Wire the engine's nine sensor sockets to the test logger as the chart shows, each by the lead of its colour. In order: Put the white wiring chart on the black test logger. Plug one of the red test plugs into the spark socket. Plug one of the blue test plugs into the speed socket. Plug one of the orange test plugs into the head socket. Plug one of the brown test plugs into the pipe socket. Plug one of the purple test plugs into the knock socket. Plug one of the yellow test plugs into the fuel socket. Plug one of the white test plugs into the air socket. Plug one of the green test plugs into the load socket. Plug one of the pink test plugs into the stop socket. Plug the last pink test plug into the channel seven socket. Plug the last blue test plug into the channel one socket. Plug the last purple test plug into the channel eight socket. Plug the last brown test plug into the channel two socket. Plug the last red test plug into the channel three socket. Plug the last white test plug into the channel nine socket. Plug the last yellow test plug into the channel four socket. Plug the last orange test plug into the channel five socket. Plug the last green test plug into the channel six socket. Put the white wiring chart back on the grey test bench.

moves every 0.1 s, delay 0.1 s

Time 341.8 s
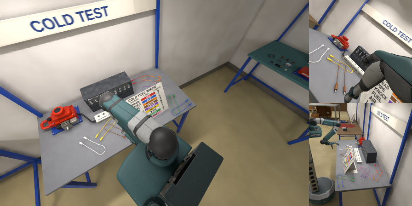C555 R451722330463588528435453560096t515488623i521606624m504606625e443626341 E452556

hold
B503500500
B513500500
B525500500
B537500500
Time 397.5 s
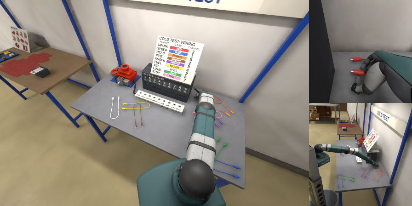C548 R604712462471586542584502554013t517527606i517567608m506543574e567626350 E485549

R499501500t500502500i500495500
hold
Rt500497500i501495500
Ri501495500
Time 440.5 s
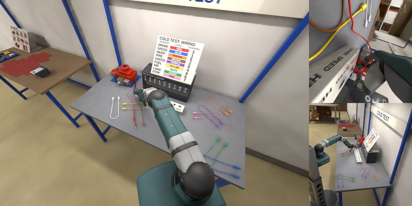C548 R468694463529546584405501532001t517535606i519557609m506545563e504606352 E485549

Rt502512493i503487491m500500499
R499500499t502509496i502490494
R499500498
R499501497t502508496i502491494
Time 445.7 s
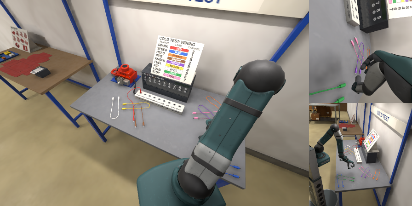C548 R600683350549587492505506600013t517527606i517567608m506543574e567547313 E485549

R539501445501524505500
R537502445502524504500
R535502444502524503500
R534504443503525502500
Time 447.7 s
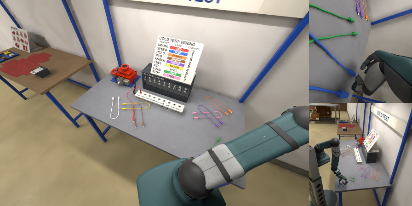C548 R630704302543585470560498580013t518527606i517567608m506543574e604572297 E485549

R500516500
R499508500500500499500
hold
hold
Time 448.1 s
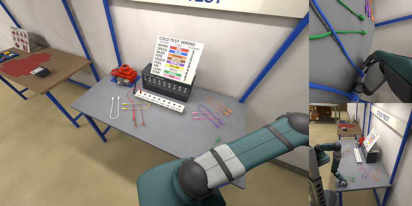C548 R630711302548582469556498583013t517527606i517567608m506543574e608580298 E485549

R500501500
Rt501504501i501495500
hold
hold
Rt500503500i500495500
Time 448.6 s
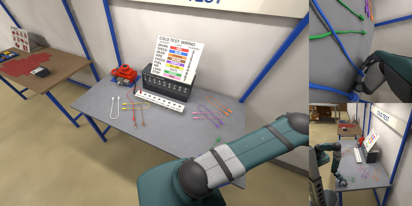C548 R630711302548582469556498583008t517530606i518563608m506543574e608580298 E485549

Ri500495500
hold
Rt501500500i500500501
Rt501504498i501495498m500500499
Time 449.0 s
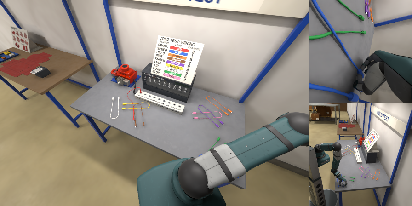C548 R630711302548582470556498583004t517532606i518560608m506543574e608580298 E485549

Rt502510495i502489494m500500497
Rt502515492i503485491
R499499499m500500497
R499497499t501515493i503484491m500500497
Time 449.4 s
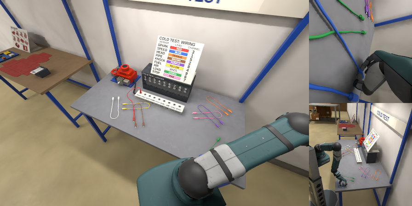C548 R630711302548582470556498583002t518534605i519559607m506543571e608580298 E485549

R500494500t501513494i502485492m500500497
R500491500t501509496i501489494m500500497
R500488500t500505497i500492495m500500497
R500487500m500500497
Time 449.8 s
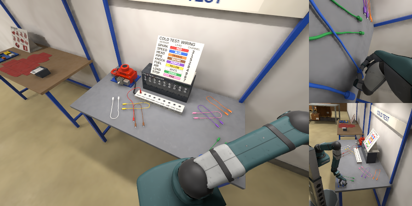C548 R630709302548582469556498583002t518534606i519558608m506543568e607578298 E485549

R500487500t500506497m500500497
R500492500m500500497
hold
hold
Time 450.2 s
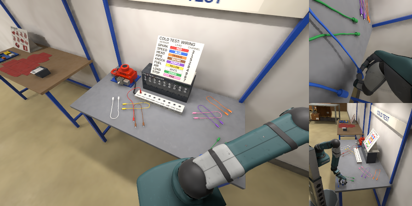C548 R630704302548582469556498583002t518534606i518558608m507543564e605572297 E485549

R500486500m500501499
R500470499500501502500
R500455495501506510500
R500444490503511517500
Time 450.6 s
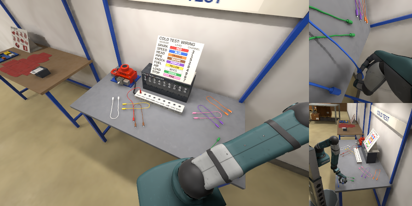C549 R630696302545584469557499582002t518534606i518558608m507544563e600565295 E485549

R499434485506516516500t500508496i502491494m500501500
R499428482509520513500t500509496i502489493
R500427481509521511500t501511495i503488492
R503426482507519510500t501513493i503486491
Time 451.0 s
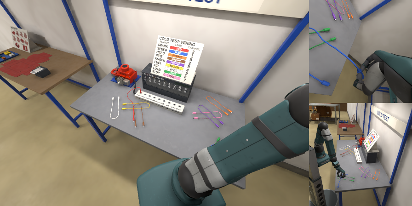C548 R629668296519594470575506566003t518534606i518558608m507545563e570537282 E485549

R506425483507518508500t501514492i502485490
R508425483506517506500t502514493i499485490
R509425483506516503500
R510425484506515501500
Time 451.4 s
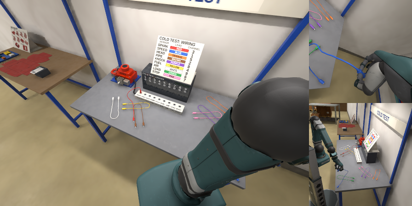C548 R630641290504597477587508548001t516535605i520557608m507545563e539529273 E485549

R510426484505514500500
R511426484505513500500
R511425485505513499500
R511425485505512497500
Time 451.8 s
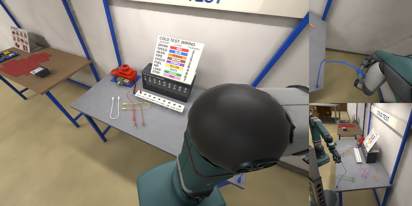C548 R634605284500599486596504528001t517535605i520557608m506545563e523530271 E485549

R511426485505511497500
R511426486505511497500
R511428486505511496500
R510432487505510496500
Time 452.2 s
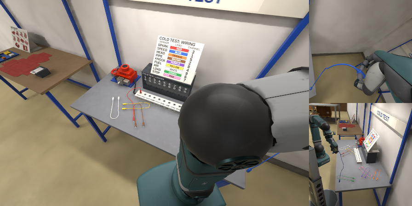C548 R638577279502600493599499513001t517535605i520557608m507545563e520530272 E485549

R509438488505509497500
R509443489504508497500
R508450490504507497500
R506455492503506497500
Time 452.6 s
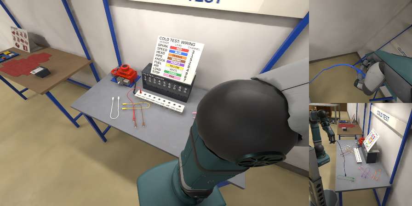C548 R642547274507600500600493498001t517535605i520557608m507545563e526529273 E485549

R503461498503504498500
R501467505503502498500t504512494i502486491
R499472514502499498500i501487491
R496478521501496498500t503507497i501491494m500500499
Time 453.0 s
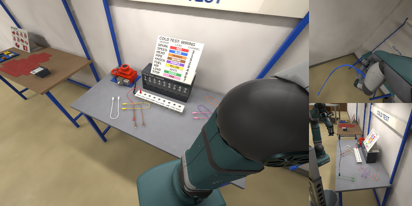C548 R643531275511599504599490492001t518535606i519557607m507545563e533529273 E485549

R492486529501493498500t501505498i501493496
R489493537501491498500
R486496545501488498500t500506497
R483497552501486498500t501508496i502491494m500500501
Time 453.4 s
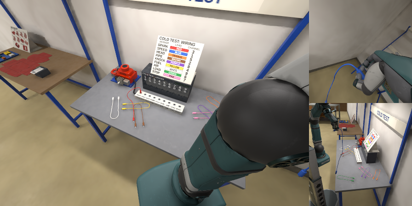C548 R640525288513599506599487503002t519534606i519557607m507545562e533529272 E485549

R480498559501484498500t501510495i502490493
R477498565501482498500t501512494i503488492
R473498571502480497500t501513493i503487491
R469500576502478497500t501515492i503486490
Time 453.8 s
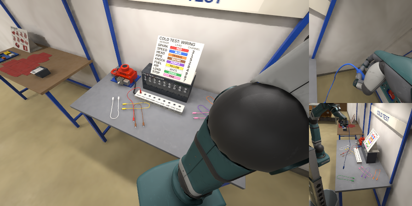C548 R631524312514598510595484527002t519534606i518557607m507545563e530529271 E485549

R465502577502478498500
R462505576503478498500t501516492i503484490
R459508573503479498500
R454511570504479498500
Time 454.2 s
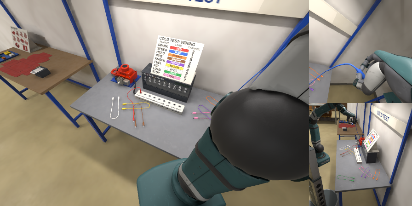C548 R618525342514598516581479555001t519535606i519557607m507545563e530529269 E485549

R450515565504480498500
R446519560504481498500
R443523555504481499500
R440526550504481499500
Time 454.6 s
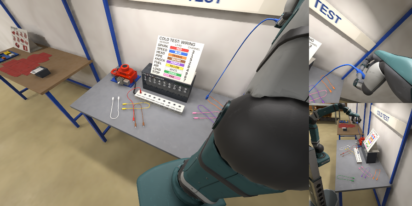C548 R598532367512596524562474574001t519535606i519557607m507545563e530529267 E485549

R436529543504482499500
R434533538504482499500
R432536532504483500500
R435536526504484500500
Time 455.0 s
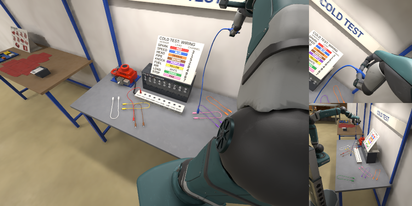C548 R573545385507595531540469586001t518535606i519557608m507545563e531529263 E485549

R457523516502490500500
R481509506501496501500
hold
Rt501512495i502487492m500500499
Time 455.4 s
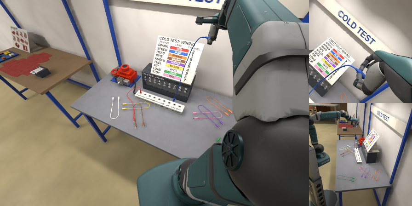C548 R559553390503594533529467590001t518535606i519557608m507545563e532530261 E485549

Rt501508497i501491494
Rt500506498i501492495
R499500501
hold
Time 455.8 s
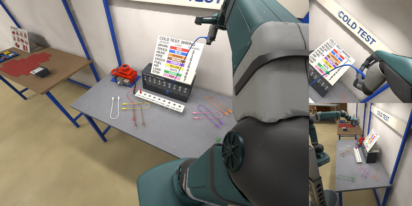C548 R558553390503594534529467590002t518534606i518557608m507545562e532530261 E485549

hold
hold
R495503501500499500500
R473517506501493500500
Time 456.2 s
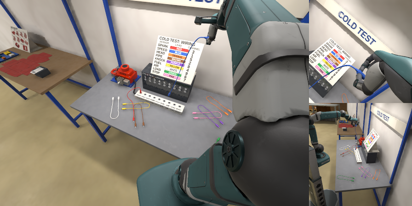C548 R558553390502594534529467590002t518534607i518557608m507545562e532530261 E485549

R448533512503487499500
R435542513503484500500t501508496m500500501
R432544511503484500500t501510495i502490493
R436542508503485501500t501512494i502488492
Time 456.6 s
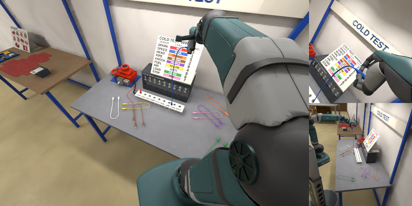C548 R537567395497593537512464592002t518534607i518557608m507545562e533530260 E485549

R440540506503486501500t501514493i503487491
R444536504502488501500t501515492i502486490
R450532503502489501500t503516492i500485489
R456529502502491501500i502484489
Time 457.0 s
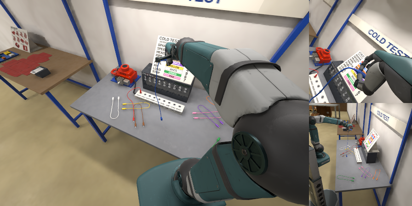C548 R514583397490592539495461592001t517535606i520557607m507545563e535529264 E485549

R461525502501492501500
R467521501501493501500
R473517501501495501500
R480512500501496501500t502514493i503486490
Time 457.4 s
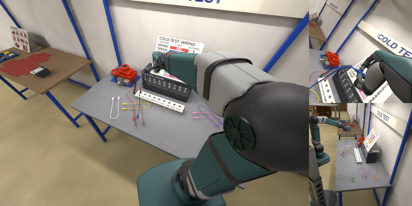C549 R499593398485591539485459590001t518535606i519557608m507545563e535529271 E485549

R486508500501497501500t501510496i502489493m500500499
R492505500t501506498i501492495
hold
R499500499i502492495
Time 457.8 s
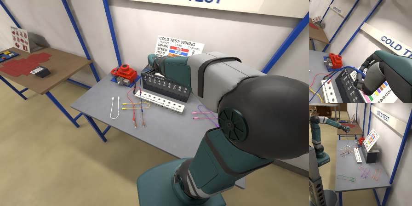C548 R494596399483590540483458589002t518534606i518557608m507545562e534529274 E485549

Rt501507497
hold
hold
hold
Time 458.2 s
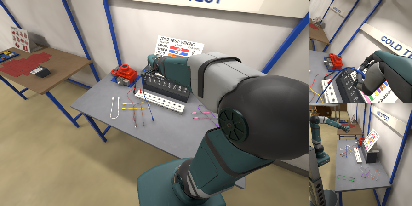C548 R494596398483590540482458589002t518534607i519557608m507545562e534529274 E485549

R501499500
hold
hold
R500500500
